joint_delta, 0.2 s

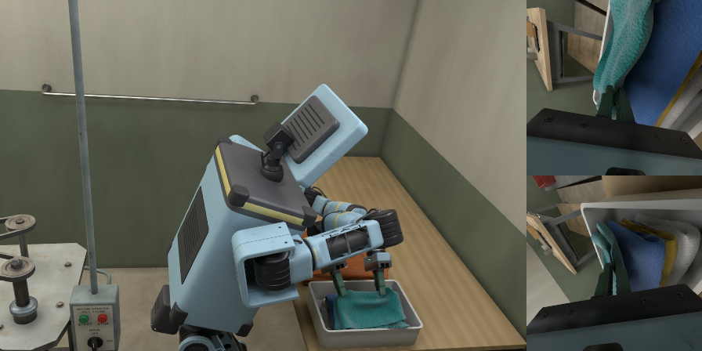R joints 121 -9 -122 109 94 -102 106, 343 -78 930, 25 -69 -68, -2 70 -72, 8. L joints 77 18 -67 92 81 -59 60, 475 -88 932, -1 -73 -69, 1 69 -73, 8. Torso joints 461. Base. Camera -261 -1187 1981, 23 85 -47, 97 -20 11

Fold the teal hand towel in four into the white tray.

R492487500482501498498497 L496510502505504499494497 B500500500
